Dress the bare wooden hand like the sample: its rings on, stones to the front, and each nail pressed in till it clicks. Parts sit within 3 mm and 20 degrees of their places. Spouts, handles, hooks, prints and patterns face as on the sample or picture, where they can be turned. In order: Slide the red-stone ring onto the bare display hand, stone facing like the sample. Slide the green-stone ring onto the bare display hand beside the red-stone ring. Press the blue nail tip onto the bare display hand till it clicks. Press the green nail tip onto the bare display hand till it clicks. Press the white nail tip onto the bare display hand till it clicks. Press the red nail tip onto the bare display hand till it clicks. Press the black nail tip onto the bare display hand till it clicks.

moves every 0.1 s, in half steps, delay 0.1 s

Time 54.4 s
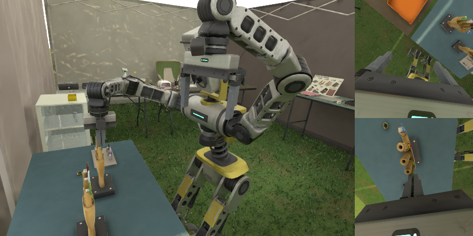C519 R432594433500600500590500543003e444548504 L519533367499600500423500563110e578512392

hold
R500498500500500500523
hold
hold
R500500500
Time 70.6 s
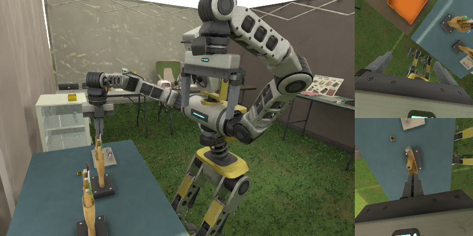C519 R427587444499600499590501543003e441545514 L519533367499600500423500563110e578512392

hold
R502500501
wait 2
R502500501501500498523
hold
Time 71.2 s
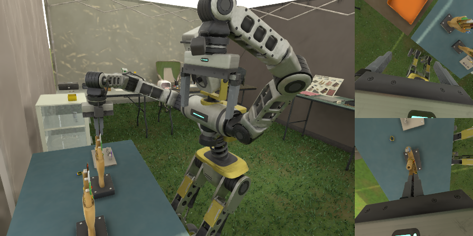C519 R427587444500600500590500543004e441545514 L519533367499600500423500563110e578512392

R500500500
hold
hold
hold
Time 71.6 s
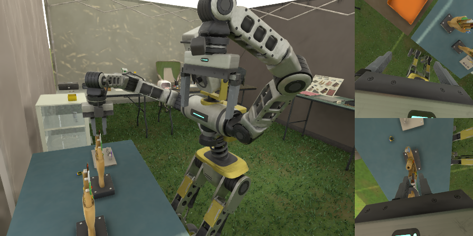C519 R427587445500600500590500543026e442545514 L519533367499600500423500563110e578512392

R500478500
R497458505
R488468532
R475494561e493496557
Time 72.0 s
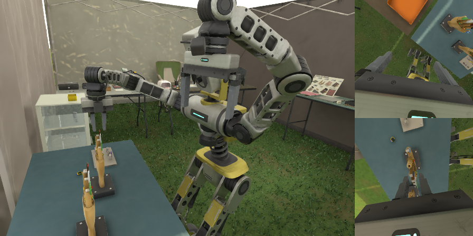C519 R426581447500600500590500543026e442543516 L519533366499600500423500563110e578512392

R466522579
R465546581
R467564577
R468570574
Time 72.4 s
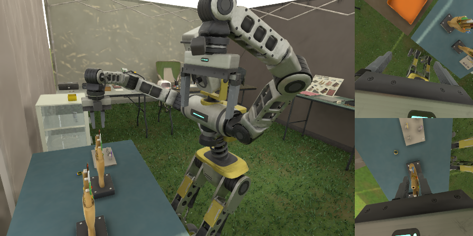C519 R418590465500600500590500543026e439548533 L519533367499600500423500563110e577512392

R471576568
R474582563
R477586558500498500500
R480590548
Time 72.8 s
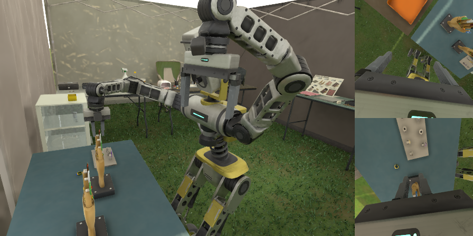C519 R412608479500600500590500544026e439557546 L519533367499600500423500563110e577512392

R485596537e504530531
R488598528
R493588517
R497574505
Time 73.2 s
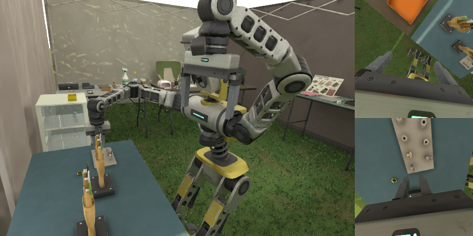C519 R410629486500600500590500544026e439565551 L519533367499600500423500563110e577512392

R500554500
R500536500
R500524500
R500516500
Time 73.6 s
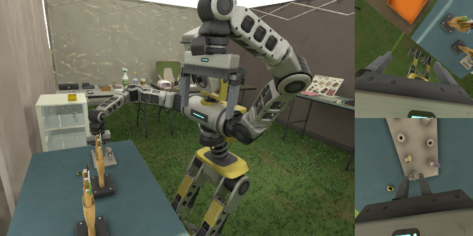C519 R410639486500600500590500544026e439568550 L519533367499600500423500563110e577512392

R500508500
hold
hold
R500500500500500500474
hold
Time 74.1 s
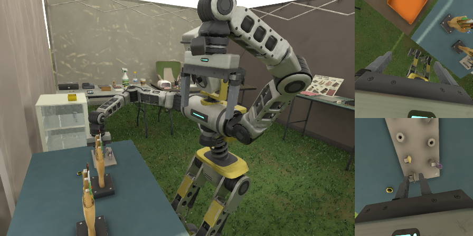C519 R410640486500600500590500544026e439569550 L519533367499600500423500563110e577512392

hold
hold
hold
hold
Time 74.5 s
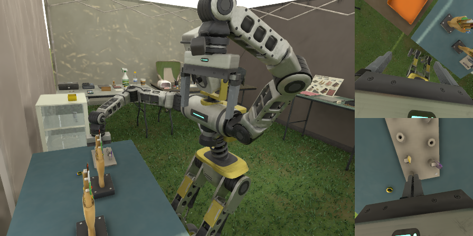C519 R410640486500600500590500544003e439569550 L519533367499600500423500563110e577512392

R500478500
R501452498
R504426493
R505410487
